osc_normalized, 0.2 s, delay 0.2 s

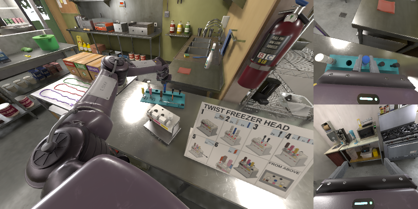R 110 -655 452, 49 -83 -26, -87 -43 -24, 110. L 747 492 142, 60 29 -74, 45 -89 1, 19. Base. Head 40 44. Camera 118 54 611, 55 47 -69, 65 -76 0

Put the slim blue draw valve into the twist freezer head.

[0.000, 0.000, 0.000, 0.000, 0.000, 0.000, -1.00, -0.188, -0.186, 0.083, 0.000, 0.002, -0.149, 1.00, 0.000, 0.000, 0.000, 0.000, 0.000]
